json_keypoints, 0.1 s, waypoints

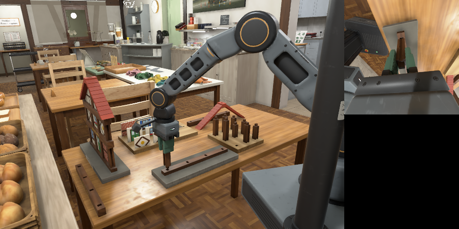R 364 394 127, 0 0 -100, 93 38 0, 20. Base. Camera -402 496 521, 93 -16 -33, -18 -98 -4
{"arm": {"points": [364.0, 394.1, 246.8, 345.8, 386.6, 126.8, 382.6, 401.5, 126.8]}, "base": [0.0, 0.0, 0.000]}

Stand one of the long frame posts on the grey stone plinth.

{"arm": {"points": [364.1, 393.3, 244.7, 354.9, 390.1, 124.7, 373.9, 397.5, 124.8]}}
